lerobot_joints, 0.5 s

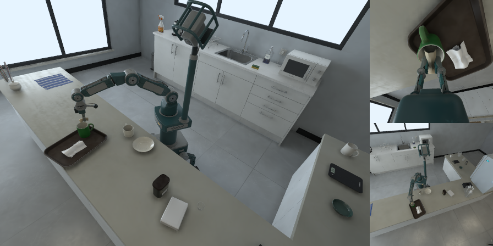R joints -1 52 58 0 70 1, 680 15 153, 0 0 -100, -1 100 0, 10. Base. Camera 570 1203 1052, -40 -66 -64, -89 43 12
{"j1.pos": -1.2, "j2.pos": 52.2, "j3.pos": 57.8, "j4.pos": 0.3, "j5.pos": 70.0, "j6.pos": 0.5, "grip.pos": 15, "forward.pos": 0.0, "left.pos": 0.0, "turn_left.pos": 0.0}

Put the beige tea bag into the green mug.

{"j1.pos": -0.7, "j2.pos": 60.1, "j3.pos": 49.8, "j4.pos": 0.6, "j5.pos": 70.0, "j6.pos": 0.0, "grip.pos": 44, "forward.pos": -0.1, "left.pos": -0.1, "turn_left.pos": 0.0}
